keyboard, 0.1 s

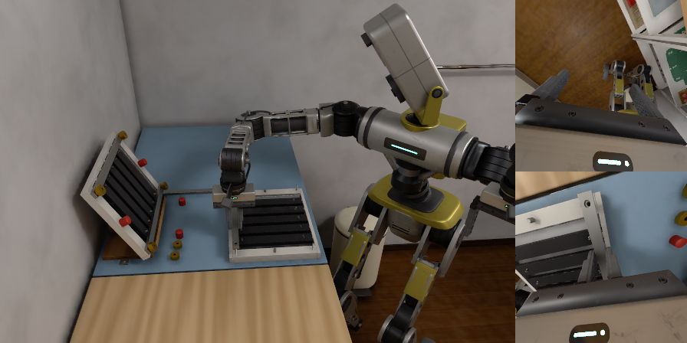R -64 754 922, 0 100 0, -100 0 -8, 17. L 500 596 664, 0 100 0, -71 0 71, 110. Base. Camera 818, 0 53 85, 100 0 0

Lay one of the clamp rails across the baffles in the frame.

R> f1 x17
